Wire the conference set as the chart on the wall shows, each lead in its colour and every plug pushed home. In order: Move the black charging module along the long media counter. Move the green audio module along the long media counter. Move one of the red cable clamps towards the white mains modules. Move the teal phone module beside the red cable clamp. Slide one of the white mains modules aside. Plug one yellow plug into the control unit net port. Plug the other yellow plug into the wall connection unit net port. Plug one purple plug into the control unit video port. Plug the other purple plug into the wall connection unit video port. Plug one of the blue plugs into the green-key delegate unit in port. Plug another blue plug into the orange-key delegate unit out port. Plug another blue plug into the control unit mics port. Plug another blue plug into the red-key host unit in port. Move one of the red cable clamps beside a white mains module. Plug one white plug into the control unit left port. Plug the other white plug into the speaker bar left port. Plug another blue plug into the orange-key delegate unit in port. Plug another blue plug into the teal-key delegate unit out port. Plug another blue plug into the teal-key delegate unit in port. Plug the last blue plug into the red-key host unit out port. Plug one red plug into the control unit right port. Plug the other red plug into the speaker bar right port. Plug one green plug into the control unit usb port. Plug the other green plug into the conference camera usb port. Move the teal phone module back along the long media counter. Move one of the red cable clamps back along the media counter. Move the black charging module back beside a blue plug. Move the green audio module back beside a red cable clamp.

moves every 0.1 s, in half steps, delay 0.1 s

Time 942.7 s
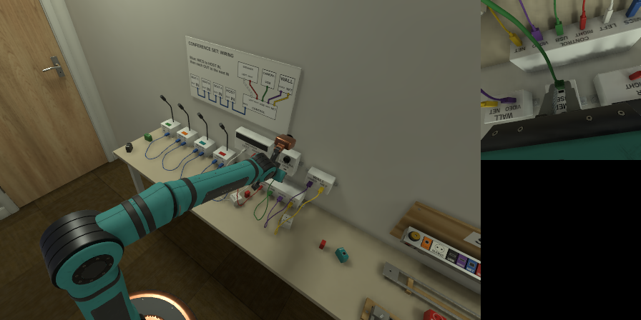C541 R556676438544568558420500561016

R512496508
R512494508
R513494506
R511496506502500501500
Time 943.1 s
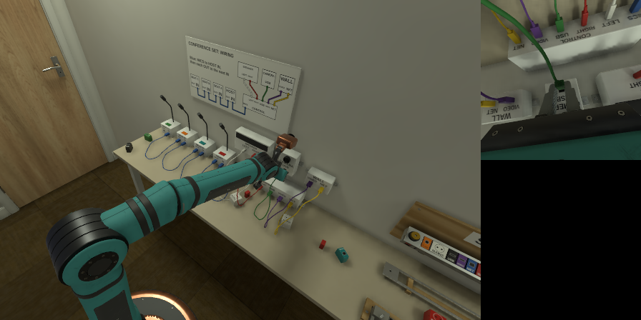C541 R558676440544568558420500561016

R511496506
R510498507
R510496507
R510498509
